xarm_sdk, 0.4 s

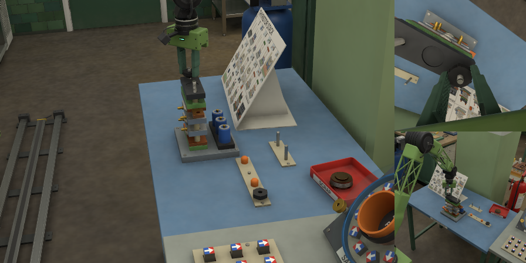R 771 70 204, 0 0 -100, -70 71 1, 34. Base. Camera 592 -1401 793, 11 88 -46, 99 -16 -5
arm.set_servo_cartesian([770.9, 69.9, 204.4, 179.7, -0.1, -135.6])
arm.set_gripper_position(282)
base.move(0.0, 0.0, 0.0)

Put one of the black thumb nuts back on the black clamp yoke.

arm.set_servo_cartesian([771.4, 68.9, 203.3, 179.7, -0.1, -163.6])
arm.set_gripper_position(0)
base.move(0.1, 0.0, 0.0)
